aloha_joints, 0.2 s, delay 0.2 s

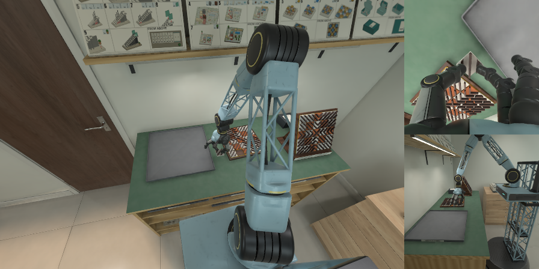R joints 19 37 11 122 -17 23 -37, 594 -86 97, 0 0 -100, 73 69 0, 21, tips 0 -24 176, 30 94 176, 0 20 178, -30 98 176. Torso joints 648. Base. Head -14 47. Camera 17 184 920, 66 -17 -73, -24 -97 0
[0.328, 0.643, 0.200, 2.127, -0.305, 0.403, -0.642, 0.14, 0.000, -0.024, 0.176, 0.030, 0.094, 0.176, 0.000, 0.020, 0.178, -0.030, 0.098, 0.176, 0.648, 0.000, 0.000, 0.000, -0.247, 0.821]

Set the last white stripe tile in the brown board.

[0.520, 0.667, 0.220, 2.075, -0.330, 0.438, -0.814, 0.04, 0.000, -0.016, 0.173, 0.030, 0.094, 0.176, 0.000, 0.009, 0.174, -0.030, 0.098, 0.175, 0.648, 0.000, 0.000, 0.000, -0.246, 0.821]
